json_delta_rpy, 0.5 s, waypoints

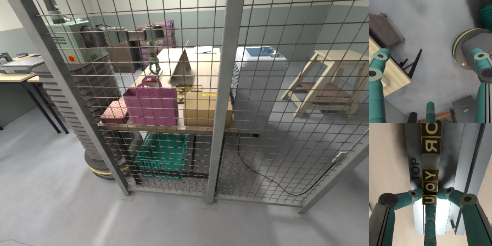R 487 -366 37, 0 0 -100, 44 90 0, 21, tips 0 -22 146, 17 9 146, -12 6 143. L 468 413 270, 0 0 -100, 0 -100 0, 142, tips 0 82 147, 71 -41 147, -71 -41 147. Base. Camera -905 -906 579, 76 16 -63, 17 -98 -5

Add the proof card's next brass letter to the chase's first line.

{"right": {"position": {"x": -4.2, "y": 0.1, "z": -3.1}, "grip": 0.13, "thumb": {"thumb_x": 0.0, "thumb_y": -1.2, "thumb_z": 0.1}, "index": {"index_x": 0.6, "index_y": 0.2, "index_z": -0.1}, "middle": {"middle_x": -0.4, "middle_y": 0.8, "middle_z": 0.1}}, "left": {"position": {"x": -0.3, "y": 0.0, "z": 0.0}}}
